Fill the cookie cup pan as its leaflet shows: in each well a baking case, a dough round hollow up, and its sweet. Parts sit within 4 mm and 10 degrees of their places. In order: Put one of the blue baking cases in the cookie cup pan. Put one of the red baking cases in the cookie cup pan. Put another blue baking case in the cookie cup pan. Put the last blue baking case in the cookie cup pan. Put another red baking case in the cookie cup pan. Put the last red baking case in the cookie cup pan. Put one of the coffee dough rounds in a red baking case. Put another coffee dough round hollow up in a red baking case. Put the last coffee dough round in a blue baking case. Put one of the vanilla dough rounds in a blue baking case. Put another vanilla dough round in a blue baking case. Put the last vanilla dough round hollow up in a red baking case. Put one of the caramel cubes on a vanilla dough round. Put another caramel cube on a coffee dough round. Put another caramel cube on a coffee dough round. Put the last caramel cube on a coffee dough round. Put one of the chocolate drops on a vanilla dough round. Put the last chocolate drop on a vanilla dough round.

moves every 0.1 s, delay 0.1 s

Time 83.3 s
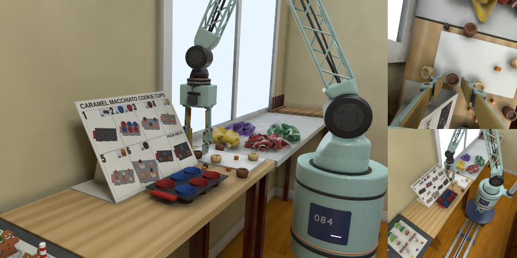C512 R507584561500600500590500456055e560396543

R500500500500500500480
hold
hold
hold
hold
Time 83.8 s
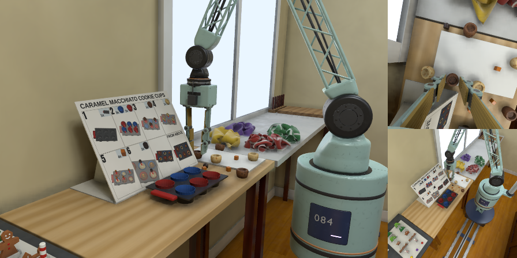C512 R507584561500600500590500456038e560396543

R500500500500500500494
R500497500
R500491500
R501482500
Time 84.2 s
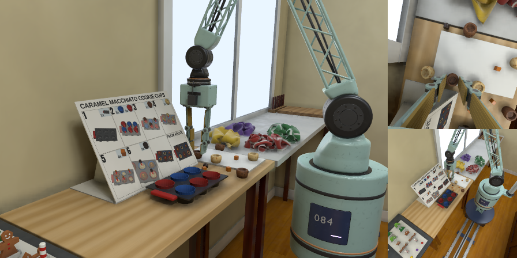C512 R507584561500600500590500456038e562395543

R500474500
R504469498
R509467494
R514473488
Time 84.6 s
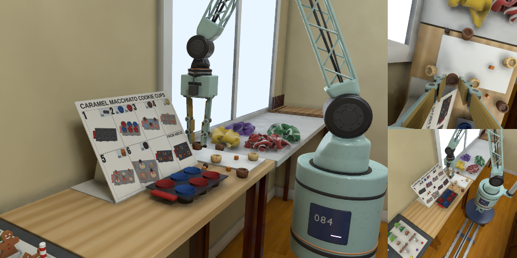C512 R508572561500600500590500456038e574390538

R515486482
R508497470
R497500455
R487500445
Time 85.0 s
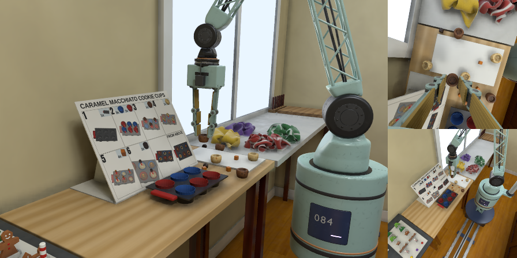C512 R512566550499600501590501456038e581387531

R480500442
R476501442
R475501443
R474501443
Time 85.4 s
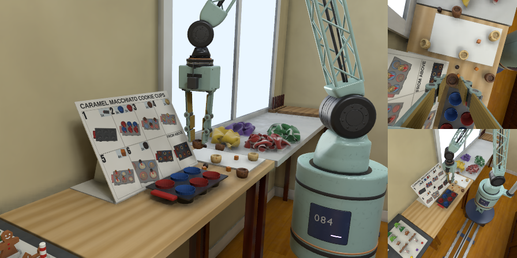C512 R504566526501600504590501456038e575389520

R473500443
R473501444
R474500445
R475502448
